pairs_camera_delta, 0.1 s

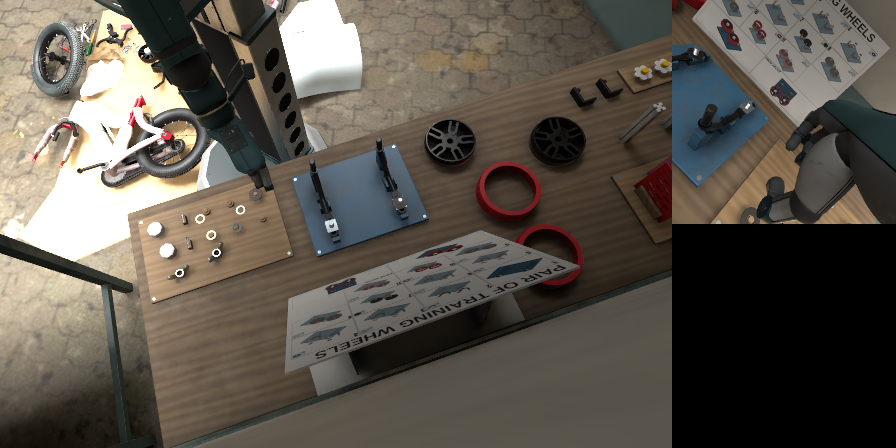R -143 -98 796, 13 32 94, 45 82 -34, 23, tips 16 21 107, 16 74 108, 6 44 74. Base. Camera 825, -7 -34 -94

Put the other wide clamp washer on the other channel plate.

position x=-35 y=+8 z=+31 rotation rx=+0.5 ry=+0.5 rz=+3.5 grip=+1 thumb thumb_x=+0 thumb_y=+0 thumb_z=+1 index index_x=+0 index_y=+0 index_z=+0 middle middle_x=+0 middle_y=+0 middle_z=-1 | base forward=+0 left=+0 turn_left=+0.0
